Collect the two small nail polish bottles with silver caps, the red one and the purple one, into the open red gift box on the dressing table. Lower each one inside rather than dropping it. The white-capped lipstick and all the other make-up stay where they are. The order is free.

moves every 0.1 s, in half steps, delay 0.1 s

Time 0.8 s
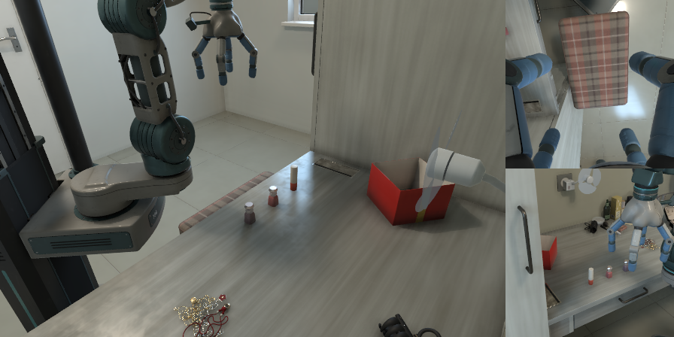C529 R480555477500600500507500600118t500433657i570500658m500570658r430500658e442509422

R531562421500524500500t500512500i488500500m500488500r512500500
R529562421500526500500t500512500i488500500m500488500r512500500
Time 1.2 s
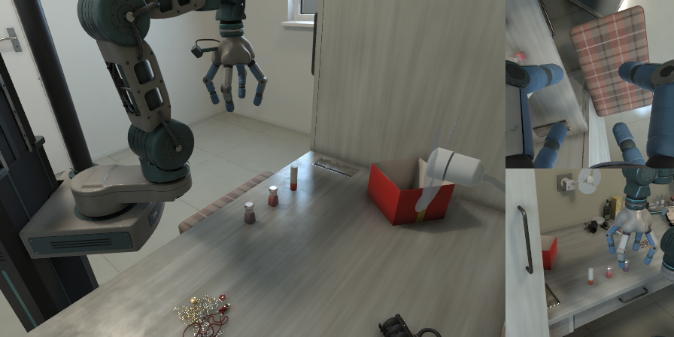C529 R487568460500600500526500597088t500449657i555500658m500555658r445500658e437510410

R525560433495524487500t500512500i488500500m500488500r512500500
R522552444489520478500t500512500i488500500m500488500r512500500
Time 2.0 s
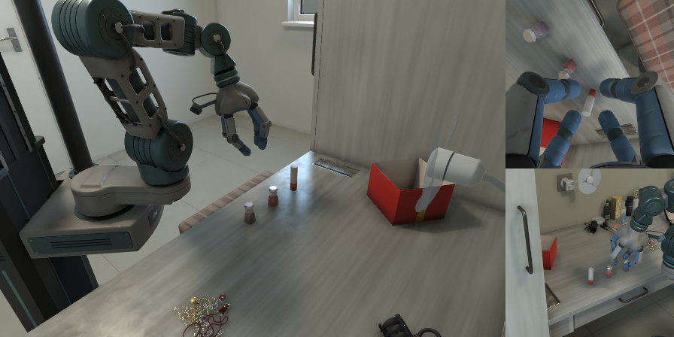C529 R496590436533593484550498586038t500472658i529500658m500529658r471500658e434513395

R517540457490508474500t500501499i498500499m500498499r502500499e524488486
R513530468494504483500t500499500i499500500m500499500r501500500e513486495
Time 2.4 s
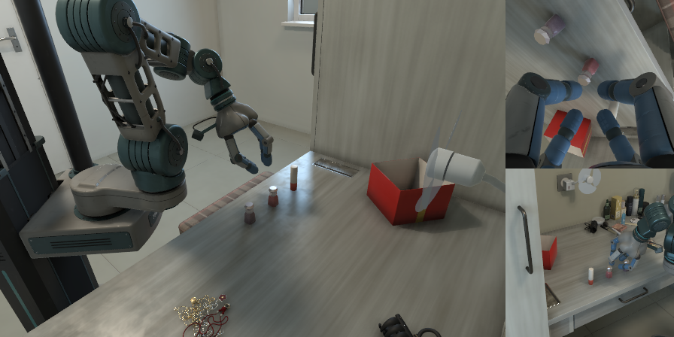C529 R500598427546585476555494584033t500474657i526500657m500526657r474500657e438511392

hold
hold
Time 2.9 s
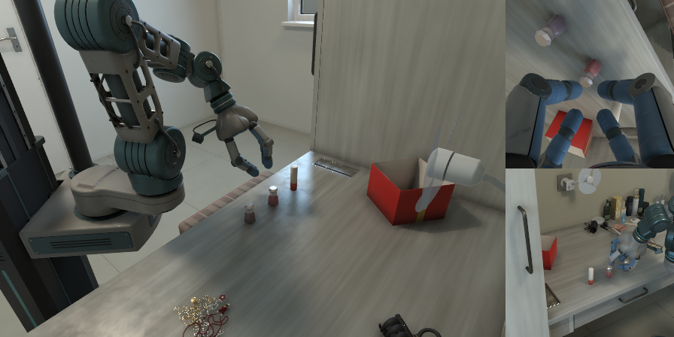C529 R500598426547585476555494584033t500474658i526500657m500526657r474500657e438511392

R515536486
R521546483
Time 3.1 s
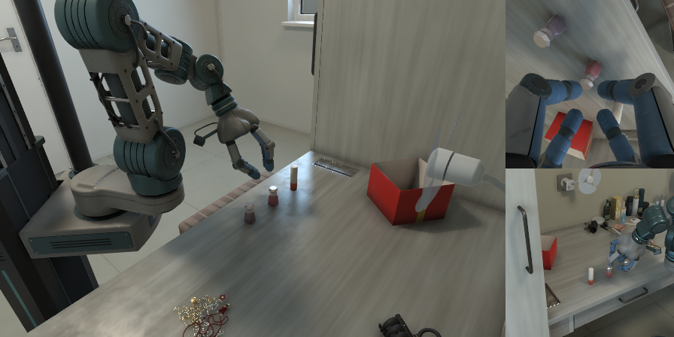C529 R501600425547585476555494584033t500474658i526500657m500526657r474500657e438510393

R523546482
R519540485
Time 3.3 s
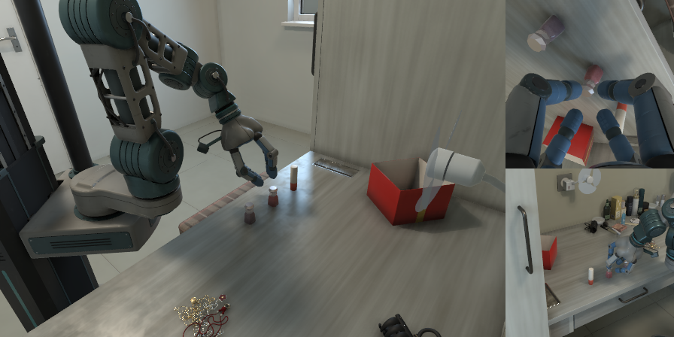C529 R503604424546585476555494584033t500474658i526500657m500526657r474500657e439510396

R514530491
R511520493t500506500i495500500m500495500r505500500
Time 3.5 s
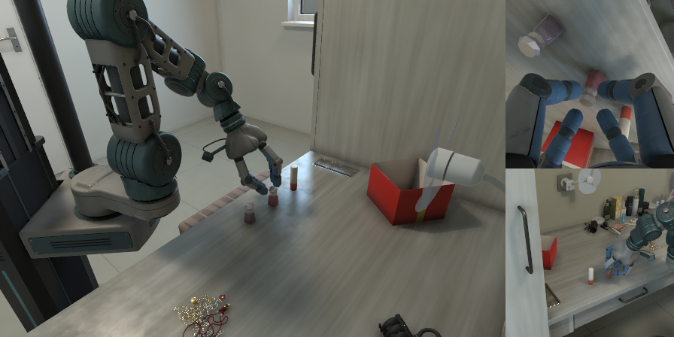C529 R505609422546585476555494583033t500474658i526500657m500526657r474500657e440509399

R505510497
R501504498t500506500i495500500m500495500r505500500
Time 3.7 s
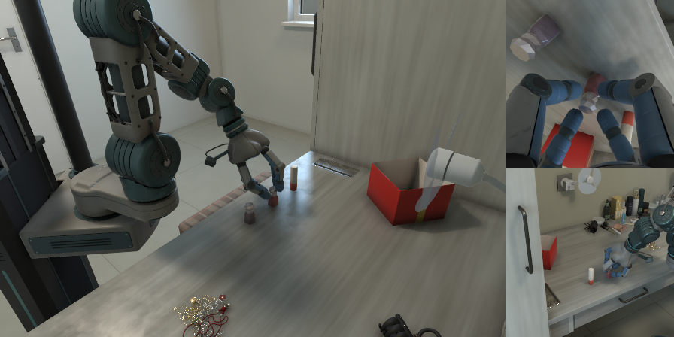C529 R507612421546585476555494584030t500476658i525500657m500525657r475500657e441509401

Rt500506500i495500500m500495500r505500500
Rt500506500i495500500m500495500r505500500
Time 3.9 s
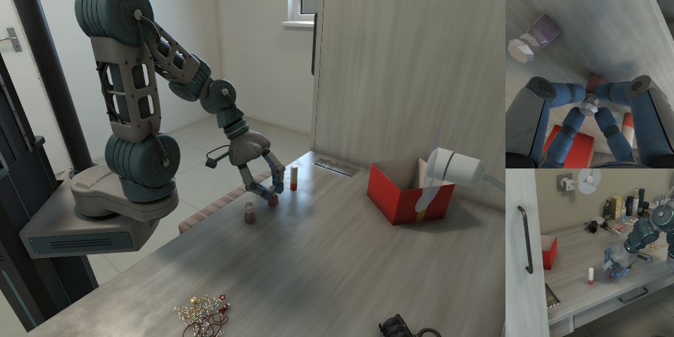C529 R507613421546585476555494584022t500480658i521500657m500521657r479500658e441509401

Rt500506500i499500500m500495500r501500500
Rt500503499i498500499m500498499r503500499
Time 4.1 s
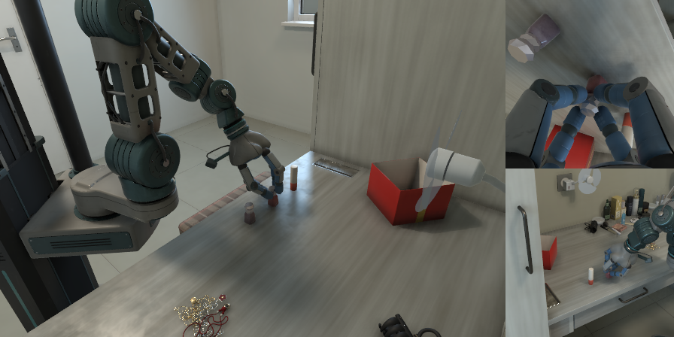C529 R507613421546585476555494584017t500483658i520500658m500519658r480500658e441509401

R500498502t500505496i493500496m500494496r508500496
R500484502t500508495i488500494m500489494r513500494
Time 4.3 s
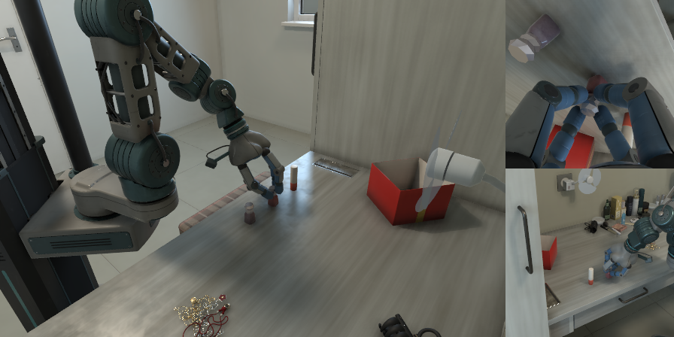C529 R507613421546585476555494584016t500484659i520500658m500519658r480500658e441509401

R502466500t500509495i487500494m500487493r513500493
R508440498r511500495
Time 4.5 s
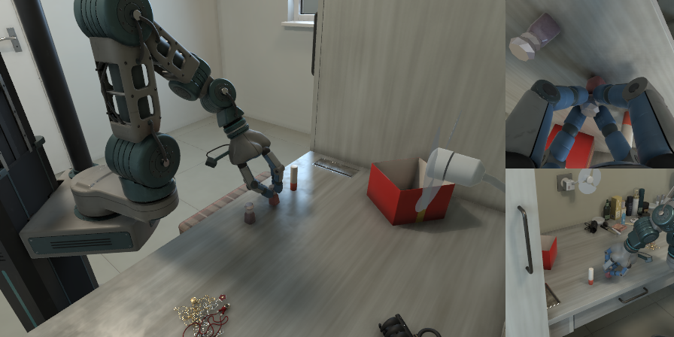C529 R507611421547585476554494584015t500485657i518500657m500518657r483500657e441509400

R516420496500502500500m500487494r510500495
R536412494
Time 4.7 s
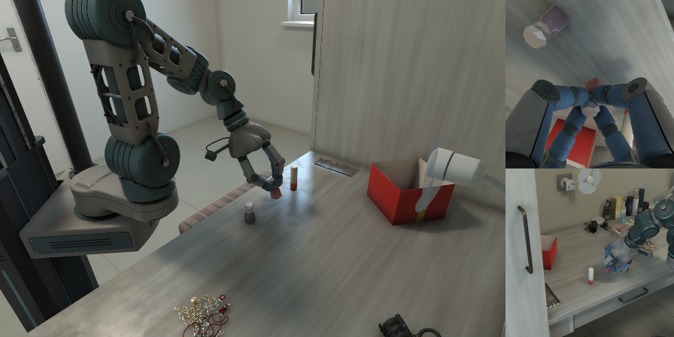C529 R508608421547585476554494584014t500485657i518500657m500518657r483500657e438509397

R558416493498504500500
R582436489e529500528
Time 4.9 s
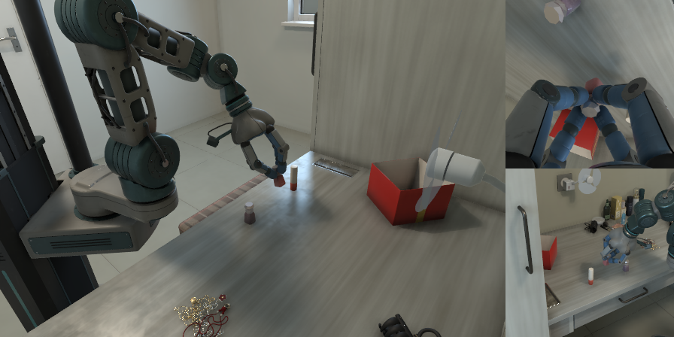C529 R510598421546585476555493583014t500485657i518500657m500518657r483500657e437510394

R596458488498504500500
R603478482498506500500
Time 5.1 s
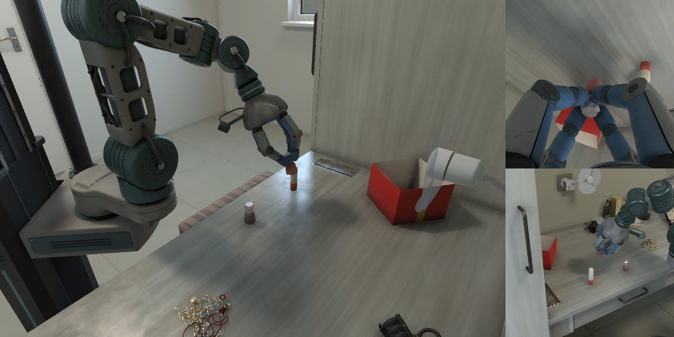C529 R517590420545586476556494583014t500485657i518500657m500518657r483500657e439509397

R612490488498504499500
R612498486498504499500
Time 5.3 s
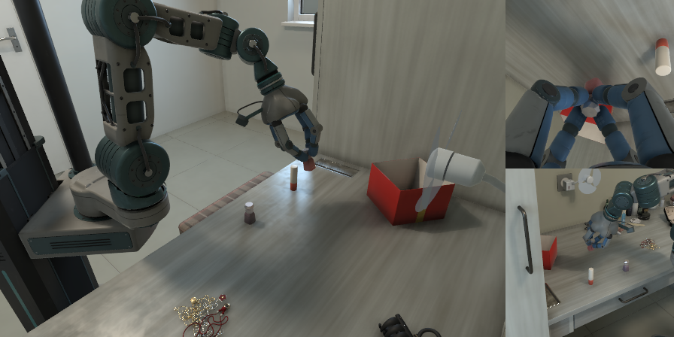C529 R530586418544586474558495581014t500485657i518500657m500518657r483500657e446510402

R611500483500506498500
R611502485
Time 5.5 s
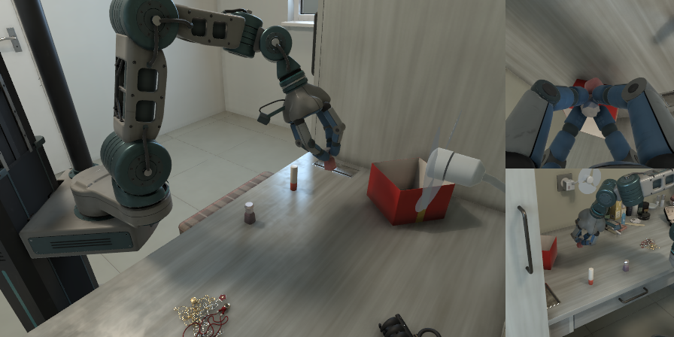C529 R542585416543586473559496581014t500485657i518500657m500518657r483500657e454512407

R611502485497504497500
R611500485497504497500
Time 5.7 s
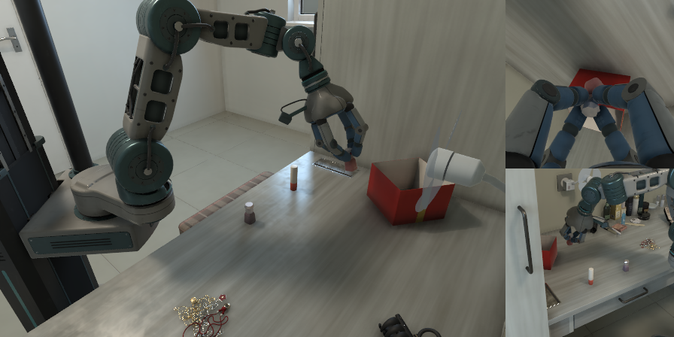C529 R554585415542586472561496579014t500485657i518500657m500518657r483500657e463515411

R610502487498504499500
R606502486498504499500
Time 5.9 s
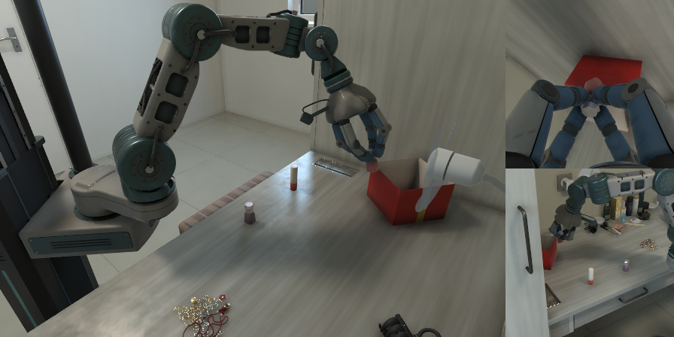C529 R566585413542586470562497578014t500485657i518500657m500518657r483500657e473520416

R596500488
R574500491
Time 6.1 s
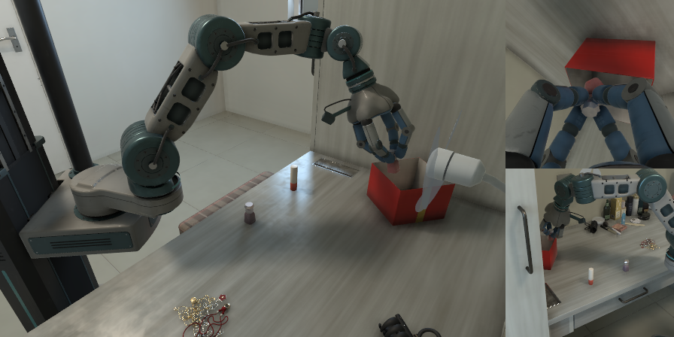C529 R574585412541586470563497578014t500485657i518500657m500518657r483500657e483526420

R550500493500502498500
R526500496
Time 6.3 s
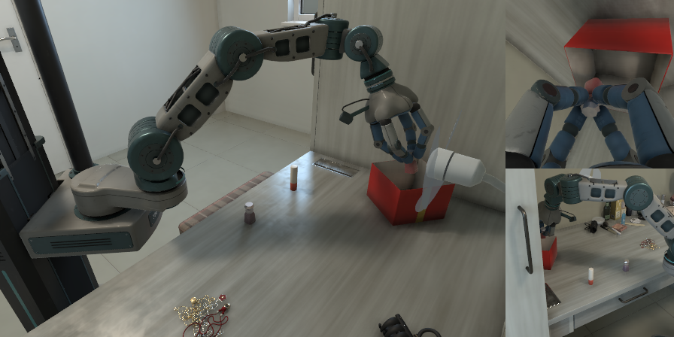C529 R585585410541586469563497577014t500485657i518500657m500518657r483500657e491531424

Ri489501495m501487494r509501496
hold
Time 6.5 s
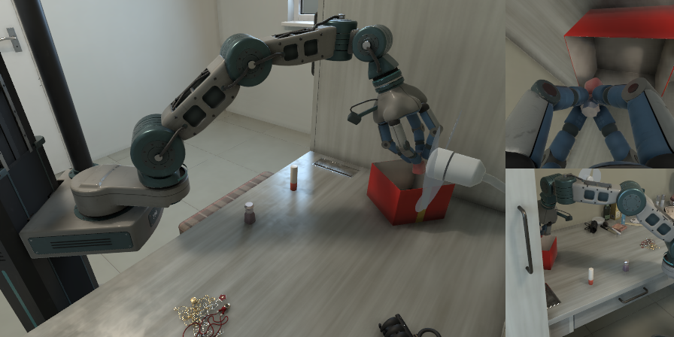C529 R588585410541586469564497577014t500485657i518500657m500518657r483500657e495535427

hold
R500500502500500498500
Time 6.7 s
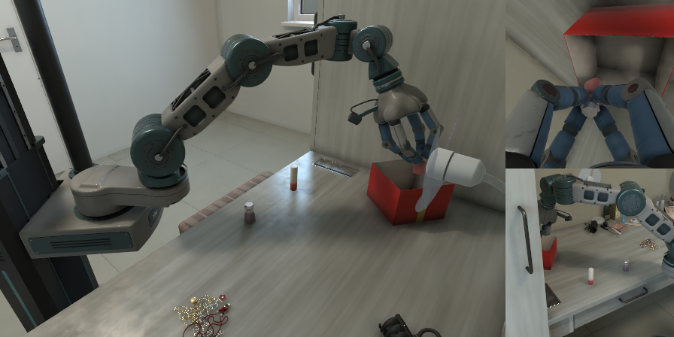C529 R589585410541586469564497577014t500485657i518500657m500518657r483500657e495535427

R500500500i489501494m501487493r509501495
Ri489501494m501487493r509501495
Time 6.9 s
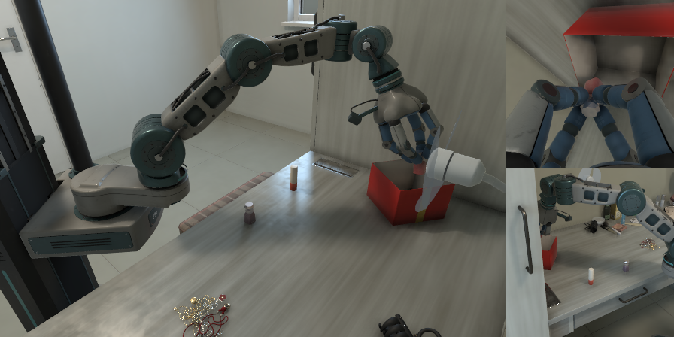C529 R589585410541585469564497577014t500485657i518500657m500518657r483500657e494534426

Ri489501495m501487494r509501496
Ri489501495m501487494r509501496
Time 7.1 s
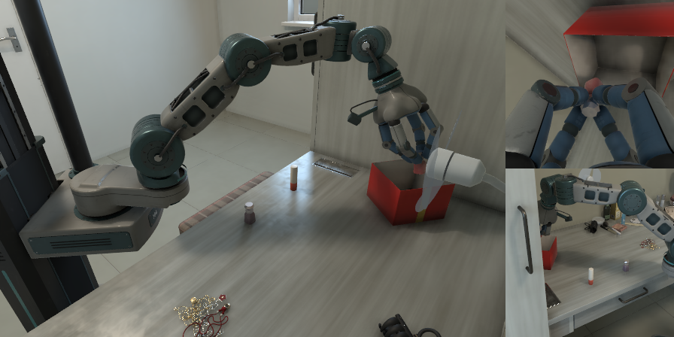C529 R589585410542585469564497577014t500485657i518500657m500518657r483500657e494534426

R500500500i489501495m501487493r509501496
R504510501500500502500i489501495m501487493r509501496
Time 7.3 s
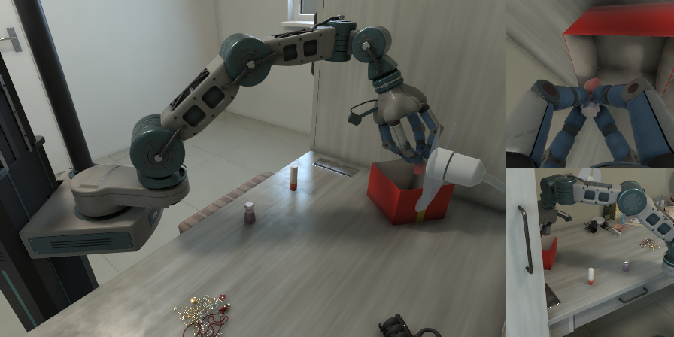C529 R589585410542585469564497577014t500485657i518500657m500518657r483500657e494534426

R510526500503500505500i489501495m501487493r509501496
R518550500508498508500i489501495m501487494r509501496
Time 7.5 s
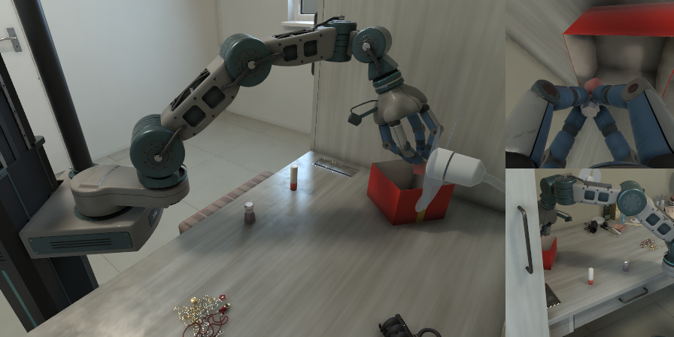C529 R589586410541586469564497577014t500485657i518500657m500518657r483500657e495535426

R525576500513498511500i489501495m501487494r509501496
R522586499512500509500i489501494m501487493r509501496e531552476
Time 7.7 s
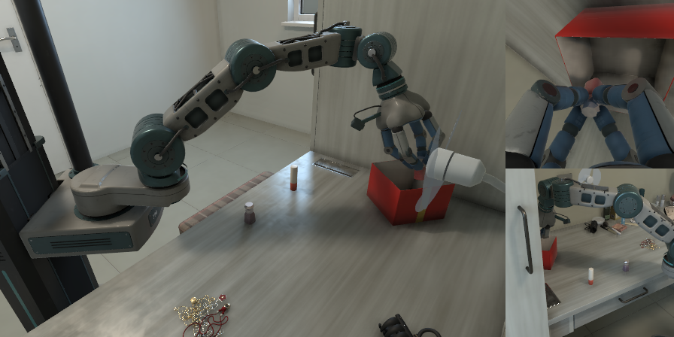C529 R590589410540587470564497577014t500485657i518500657m500518657r483500657e497538426

R515584501i489501494m501486493r509501496e514538472
R506564499i489501494m501486493r509501496
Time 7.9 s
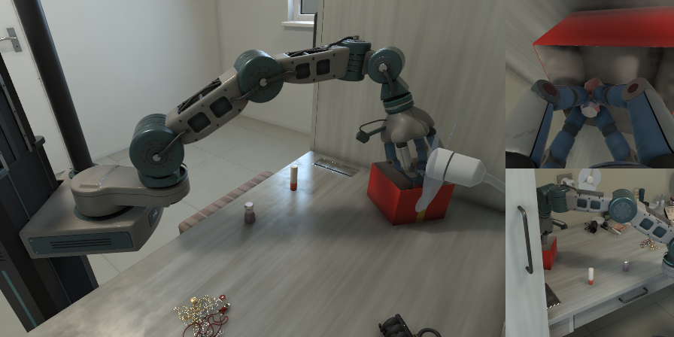C529 R593599410536590475564496577014t500485657i518500657m500518657r483500657e501544424

R502542501i489501495m501487493r509501496
R500524502i489501495m501487493r509502496
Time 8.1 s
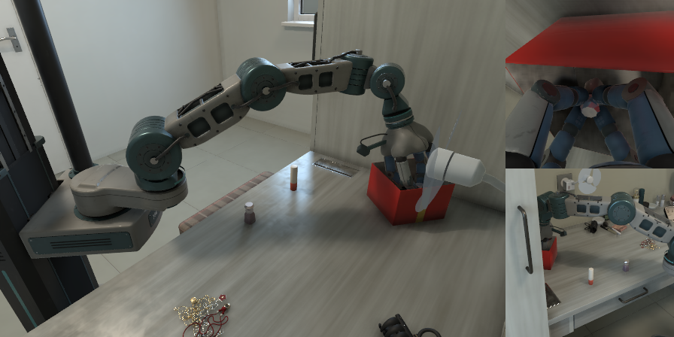C529 R594607410534591476564496576014t500485657i518500657m500518657r483500657e502547422

R500512500t500507496i490501495m501487493r508501496
R500504498t500504498i495501497m501494497r504501498
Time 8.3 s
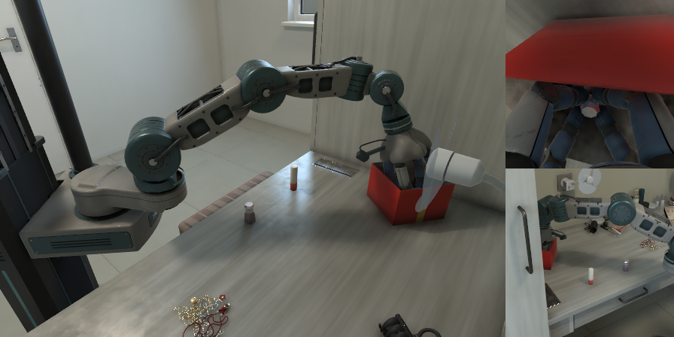C529 R594611410535591476564496577014t500485657i518500657m500518657r483500657e502547421

Rt500499500i501500500m500501500r499500500
Rt500498500i502500500m500502500r498500500
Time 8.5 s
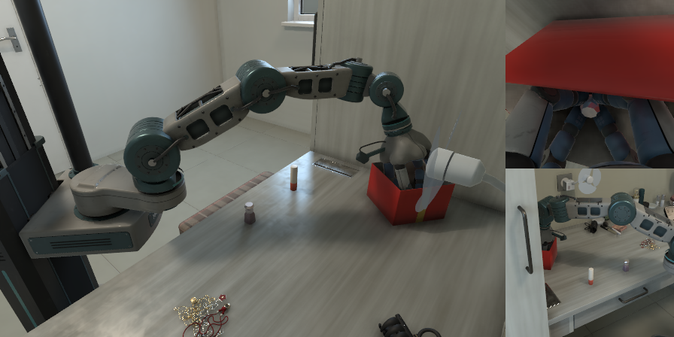C529 R594612410535591476564495577015t500485657i518500657m500518657r483500657e502547421

Rt500496500i504500500m500504500r496500500
Rt500496500i504500500m500504500r496500500
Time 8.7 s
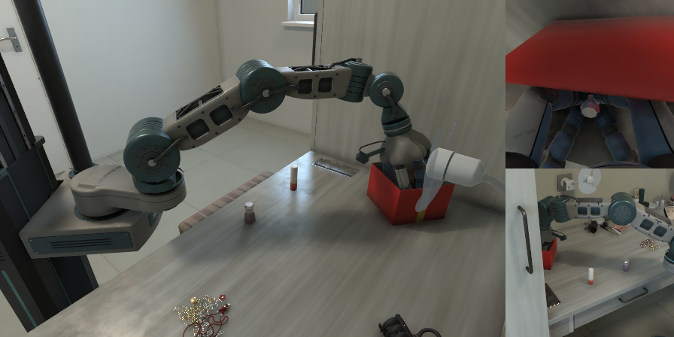C529 R594612410535591476564495577018t500483657i519500657m500520657r481500657e502547421

Ri502500500
Rt500498500m500499500
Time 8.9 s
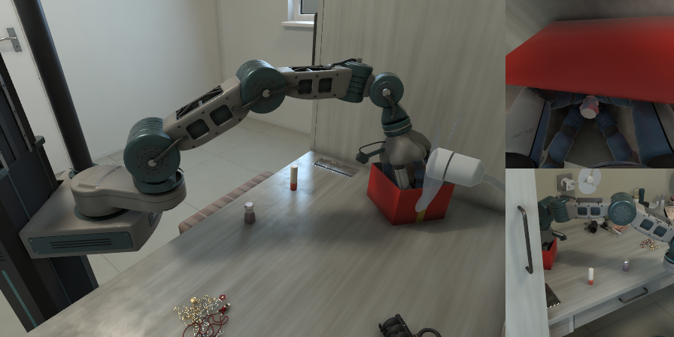C529 R594612410535591476564495577022t500481657i521500657m500522657r479500657e502547421

Rm500499500
hold
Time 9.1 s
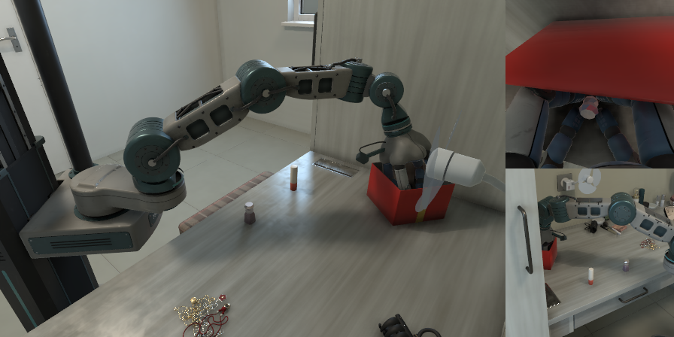C529 R594612410535591476564495577025t500479657i522500657m500523657r477500657e502547421

hold
R500484500
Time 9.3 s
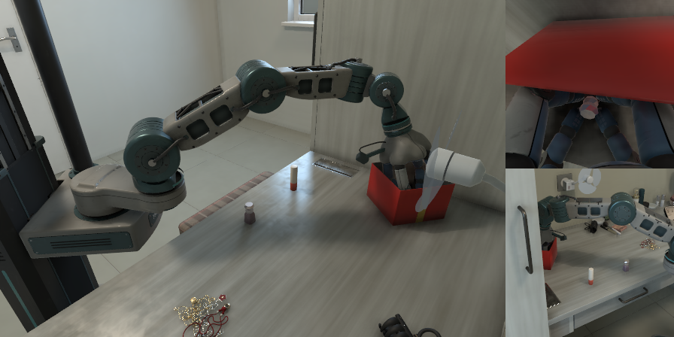C529 R594612410535591476564495577024t500479657i522500657m500522657r477500657e502547421

R498466500
R494444501
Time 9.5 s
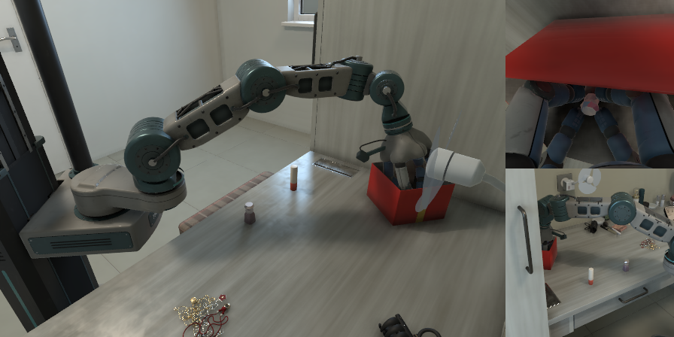C529 R594610410535591476564495577024t500479657i522500657m500522657r477500657e501547421

R490426500t500496500i503500500m500503500r498500500
R478426501502502500500
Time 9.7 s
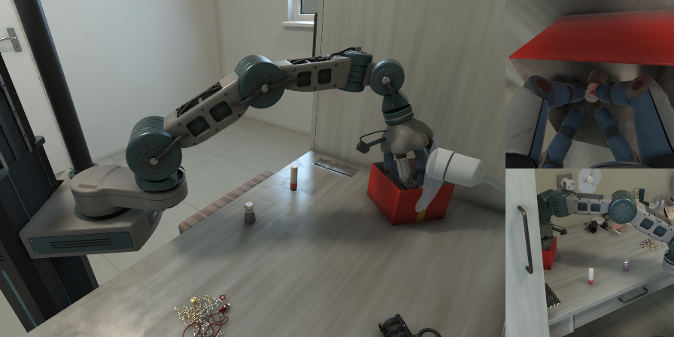C529 R593605410535591476564495577024t500479657i522500657m500522657r477500657e501545422

R463438500504502499500t500496500m500503500r497500500
R439456494506504499500
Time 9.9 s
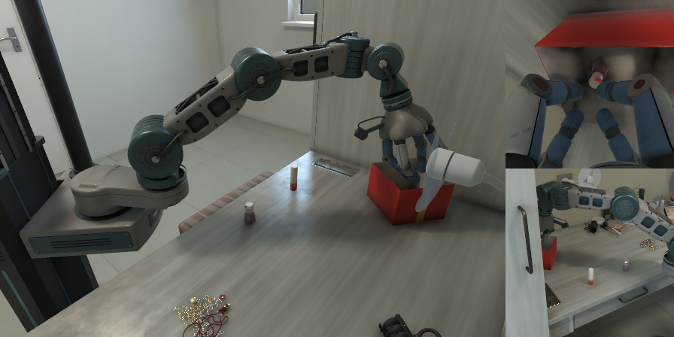C529 R591597411535591477564494576029t500476657i524500657m500524657r476500657e499541423

R416474493508504498500
R400492492510504498500e397422436
